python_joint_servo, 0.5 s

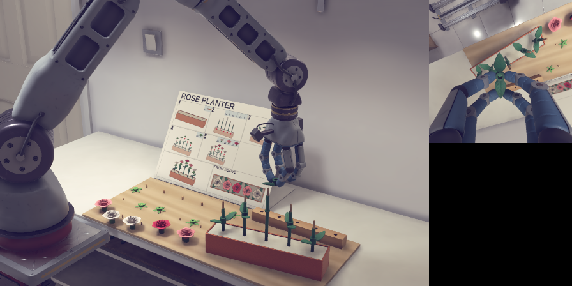R joints 40 32 101 0 46 -111, 665 -360 236, 1 0 -100, 33 94 0, 13, tips 19 -14 146, 18 14 146, -18 10 145, -18 -10 145. Torso joints 499. Base. Camera -416 -927 802, 76 53 -37, 57 -82 0
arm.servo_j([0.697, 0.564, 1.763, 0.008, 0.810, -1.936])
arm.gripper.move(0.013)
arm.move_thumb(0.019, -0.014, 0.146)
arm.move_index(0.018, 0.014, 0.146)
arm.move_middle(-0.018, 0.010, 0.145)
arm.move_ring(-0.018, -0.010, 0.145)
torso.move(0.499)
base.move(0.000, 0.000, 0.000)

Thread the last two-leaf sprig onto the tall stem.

arm.servo_j([0.684, 0.574, 1.757, 0.000, 0.832, -1.909])
arm.gripper.move(0.000)
arm.move_thumb(0.019, -0.012, 0.145)
arm.move_index(0.018, 0.011, 0.145)
arm.move_middle(-0.018, 0.011, 0.146)
